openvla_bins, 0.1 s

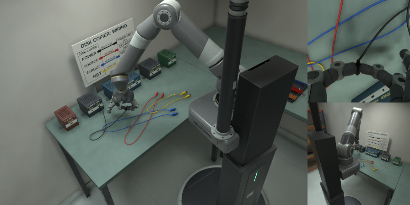R -158 36 1506, 3 59 81, -98 -12 13, 4, tips 0 -16 158, 30 96 176, 0 11 161, -30 96 176. Base. Camera 1082, -9 -74 -67

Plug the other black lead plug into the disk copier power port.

129 119 139 128 109 113 0 128 128 128 128 128 128 128 128 128 128 128 128 128 128 128
